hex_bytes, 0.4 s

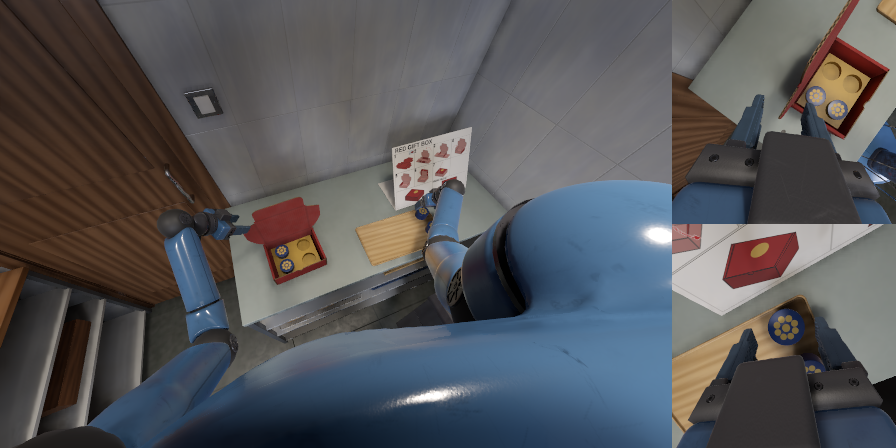R 410 813 618, -3 93 38, 100 0 7, 76. L -330 650 416, 31 80 51, 74 13 -66, 50. Base. Camera 897, 0 84 54, 100 0 0

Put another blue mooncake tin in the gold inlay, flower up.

77E80694880080080031B800800800800800800789800800800
